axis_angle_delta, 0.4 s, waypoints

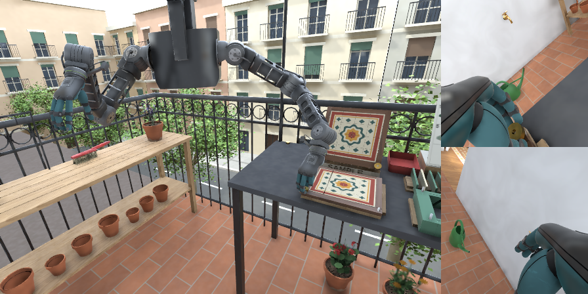R 556 -244 374, 0 0 -100, 100 0 0, 96, tips 15 -12 123, 21 106 124, 4 106 125, -13 107 122. L 421 516 43, -1 1 -100, -79 62 1, 23, tips 16 -28 124, 24 -65 125, 6 -67 125, -10 -43 56. Base. Camera 1209 273 533, -93 -10 -36, -8 99 -6

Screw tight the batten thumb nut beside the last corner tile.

right position: 0.1 0.0 0.0; rotation: -0.33 -0.92 -0.23 0.1
left position: 0.2 -0.1 0.0; rotation: 0.01 0.00 1.00 25.6; gripper: 3.3; thumb: 0.0 0.6 0.0; index: 0.0 -0.6 0.0; middle: 0.0 -0.5 0.0; ring: 0.0 0.3 0.9
base: 0.0 0.0 0.0
